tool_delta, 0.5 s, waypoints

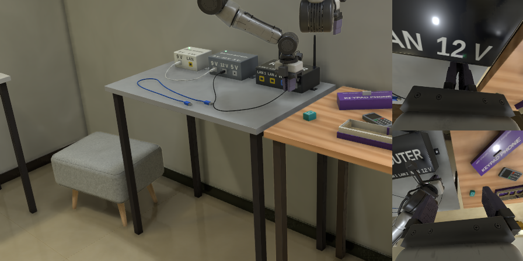R 420 473 1879, 0 100 0, 73 0 -68, 94. L 301 702 1930, 0 100 0, 72 -1 -69, 10. Base. Camera 741, -3 40 91, 100 8 0

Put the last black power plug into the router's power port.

R501500500 L507495501500500500490 B500500500
